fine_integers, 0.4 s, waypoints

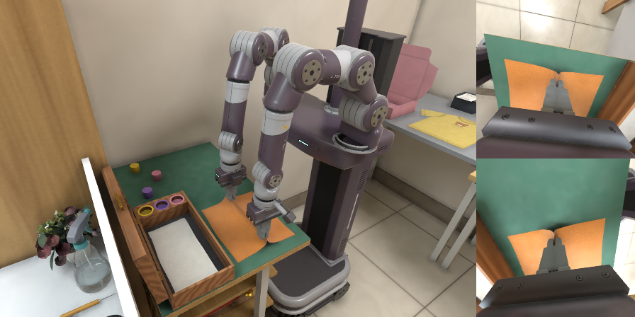R 378 -15 41, 0 0 -100, -100 0 0, 3. L 378 182 41, 0 0 -100, 100 -1 0, 3. Base. Camera 758 668 710, -43 -72 -55, -86 51 1
37789,-1508,4092,22186,-22222,58,264,37821,18177,4076,22304,22084,5,263,0,0,0

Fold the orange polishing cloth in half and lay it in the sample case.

37707,-1589,13730,22173,-22203,60,558,37714,18213,13725,22325,22084,-3,536,-9,6,-1
